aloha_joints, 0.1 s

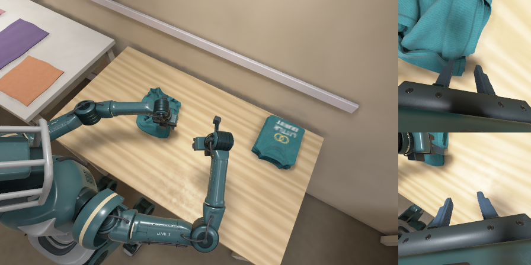R joints 80 71 -54 94 -73 98 -7, 455 -352 1010, 15 40 -91, 59 -77 -24, 50. L joints 85 -18 -82 43 -108 91 78, 530 -128 857, 13 4 -99, 31 -95 0, 42. Torso joints 299. Base. Camera 108 -500 1844, 42 20 -89, 48 -88 3
[1.485, -0.311, -1.438, 0.759, -1.878, 1.590, 1.368, 0.38, 1.396, 1.239, -0.946, 1.647, -1.276, 1.718, -0.123, 0.46, 0.299, 0.000, 0.000, 0.000]

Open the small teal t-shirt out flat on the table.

[1.463, -0.308, -1.450, 0.762, -1.887, 1.570, 1.371, 0.38, 1.384, 1.252, -0.943, 1.649, -1.265, 1.710, -0.150, 0.46, 0.299, 0.000, 0.000, 0.000]
